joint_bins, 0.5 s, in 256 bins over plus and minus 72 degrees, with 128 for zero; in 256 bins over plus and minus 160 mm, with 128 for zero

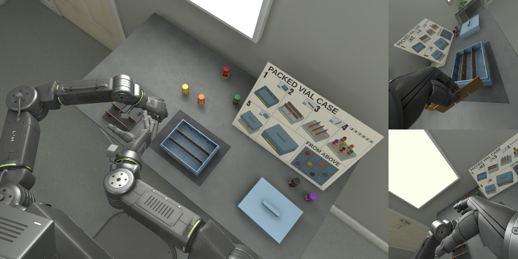R joints 129 27 -95 129 -124 61 3, 425 96 382, 29 92 -28, 89 -36 -27, 81, tips 13 -10 103, 18 89 104, 3 90 105, -11 90 102, -24 88 86. L joints 81 50 -83 97 93 -54 -12, 553 145 100, -2 -3 -100, -56 83 -1, 0, tips 13 -34 104, 20 -44 106, 6 -44 105, -8 -34 48, -18 -34 44. Torso joints 685. Base. Camera 294 -228 1093, 29 23 -93, 62 -78 0

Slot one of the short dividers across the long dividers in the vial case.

128 128 128 128 128 128 128 255 128 128 128 128 128 128 128 128 128 128 128 128 128 128 128 129 109 130 110 145 116 92 0 128 128 128 128 128 128 128 128 128 128 128 128 128 128 128 128 128 128 128
